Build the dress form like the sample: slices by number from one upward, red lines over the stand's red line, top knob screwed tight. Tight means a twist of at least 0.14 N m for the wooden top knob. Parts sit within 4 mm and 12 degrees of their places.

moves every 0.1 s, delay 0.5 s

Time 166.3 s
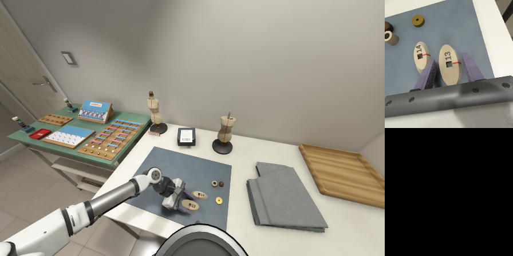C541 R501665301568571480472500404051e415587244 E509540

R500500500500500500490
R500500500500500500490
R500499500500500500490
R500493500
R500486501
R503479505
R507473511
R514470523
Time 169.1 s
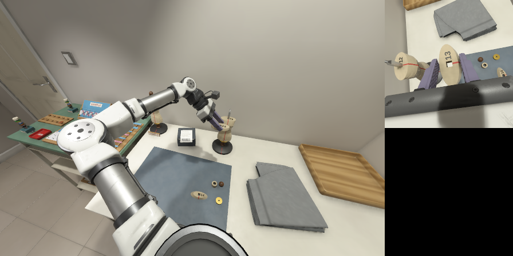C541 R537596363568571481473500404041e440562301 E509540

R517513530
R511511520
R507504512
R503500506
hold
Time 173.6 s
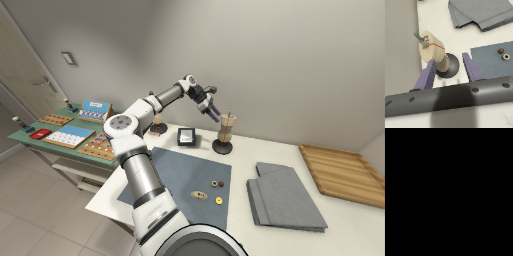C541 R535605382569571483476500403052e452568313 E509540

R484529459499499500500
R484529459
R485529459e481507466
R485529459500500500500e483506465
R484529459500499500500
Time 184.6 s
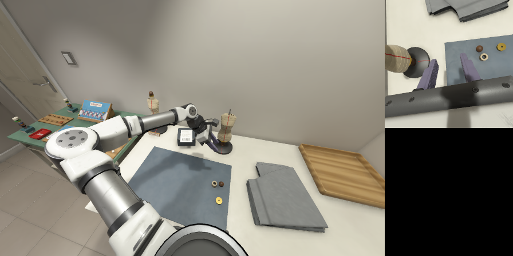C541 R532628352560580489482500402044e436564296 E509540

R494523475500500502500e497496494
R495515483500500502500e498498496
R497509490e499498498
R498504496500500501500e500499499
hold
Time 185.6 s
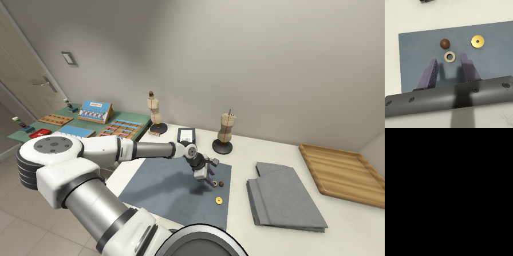C541 R527654326552585492485500401044e430561287 E509540

R510518498
R512524498
R509521499
R504515500
R501507500
hold
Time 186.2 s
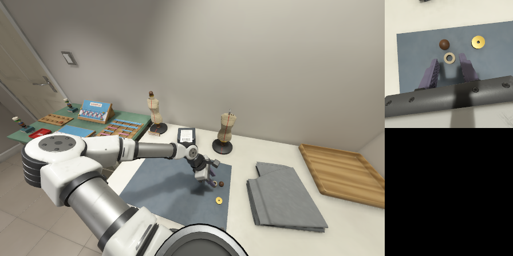C541 R529656326552585492485500401040e431562289 E509540

R500500499
hold
R500500500
hold
R500500500500500500460
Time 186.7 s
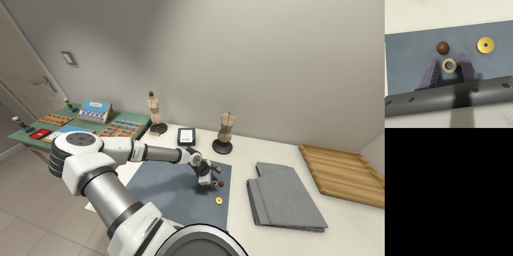C541 R532665325552585492485500401040e435566295 E509540

R500500500
hold
hold
hold
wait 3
R500497500
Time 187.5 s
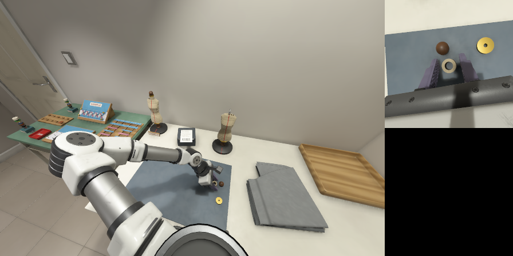C541 R532665325552585492485500401040e435566295 E509540

R500491500
R501482503
R502473508
R505468516
R509465527
R512463534
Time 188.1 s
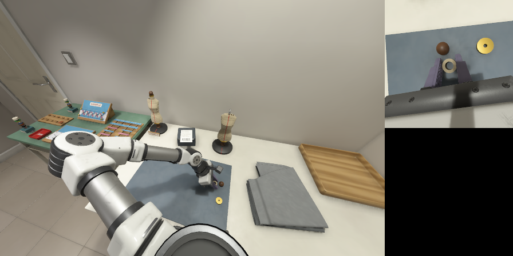C541 R532664325552585492485500401026e434566295 E509540

R512462536
R511461535
R511459533
R511458532
R511458532
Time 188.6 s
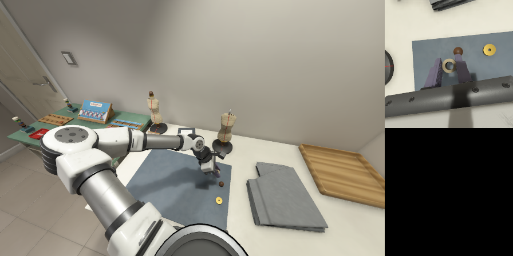C541 R535648334552585492485500401026e435561294 E509540

R511458532e516495514
R511458531e515500515
R510458531e518497515
R510457531e522491515
R511456530e523496517
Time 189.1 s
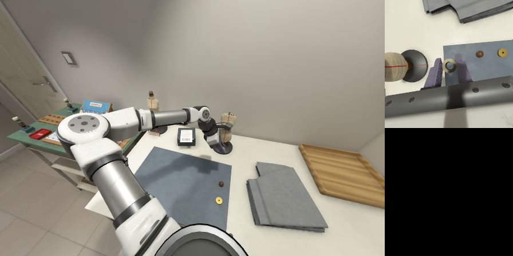C541 R541626353552585491485499401026e442557301 E509540

R511458531e525501519
R510461531e528499518
R510465530
R510474527
R509488524
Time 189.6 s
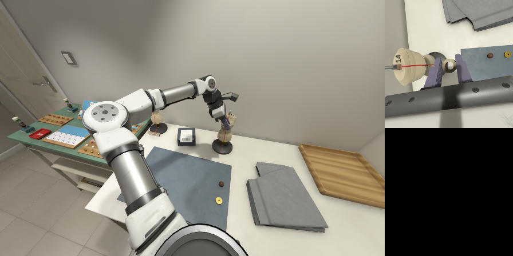C541 R546602370552585491484499401026e452554309 E509540

R507503520
R504515514
R503516510
R503508508
R503501506
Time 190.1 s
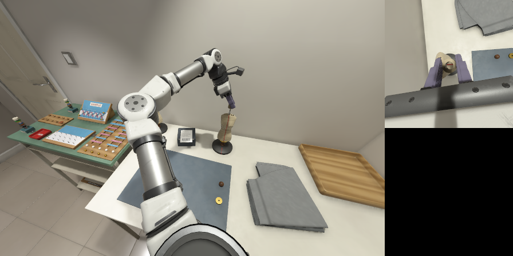C541 R552584385553585491484499401026e468553319 E509540

R501500503
hold
hold
hold
R500505500
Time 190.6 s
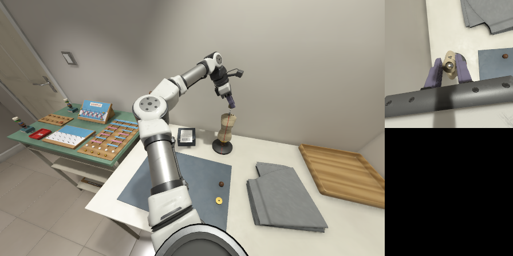C541 R554589392553585491485499401026e474557323 E509540

R500511500
R500516500
R500518500
R500518500
R500517500
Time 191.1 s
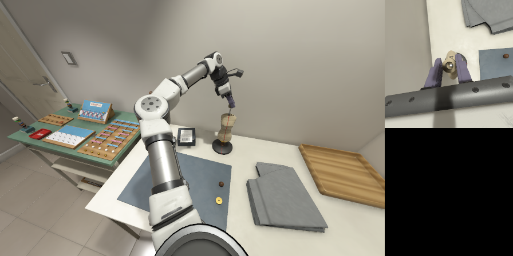C541 R554589392552585492485500401026e475557323 E509540

R500513500
R500509500
hold
hold
hold
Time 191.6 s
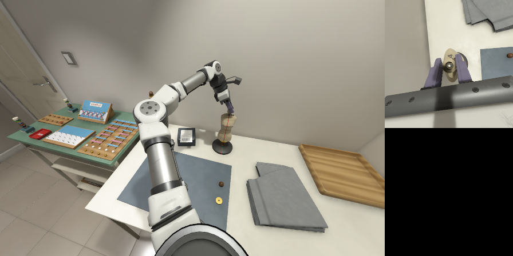C541 R554598392552585491485500401026e473561324 E509540

R500500500500500500516
hold
hold
hold
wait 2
R498498500
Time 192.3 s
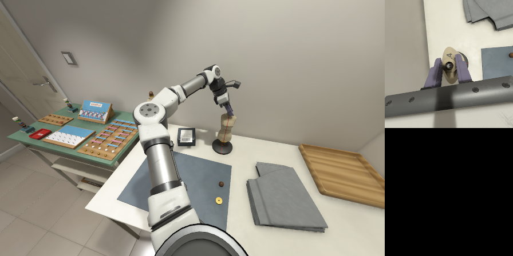C541 R554601392552585492485500401026e472562324 E509540

R495493501
R489486502
R482479503
R477480499500501500500
R476490491500503500500e485492491
R478505480500505500500
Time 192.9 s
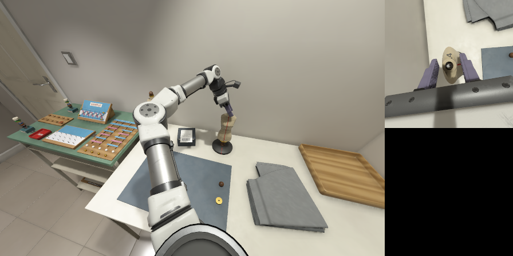C541 R554601392552585492485500401042e472562324 E509540

R480519470500507500500
R483527463500507499500
R487531460500507499500
R490533459499507500500
R493533458499508500500
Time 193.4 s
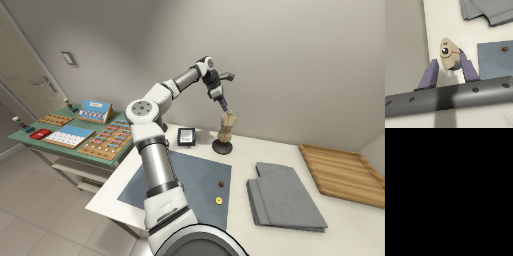C541 R544593391552585491483500402042e468559321 E509540

R495533457499508500500e477511483
R496533457500507500500
R497532458500507500500
R497532458500507500500
R498531457500507501500
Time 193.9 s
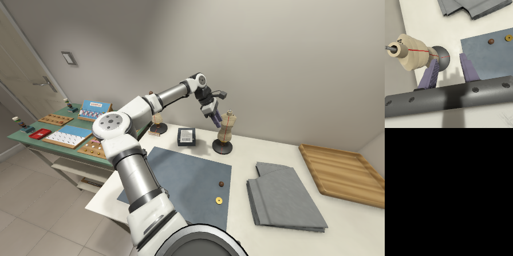C541 R536607372551584484471500404042e450564311 E509540

R498532456499507501500
R498531457499508500500
R497531457500508500500e490511488
R497531457500507500500e491507488
R496531458500507500500e491509488
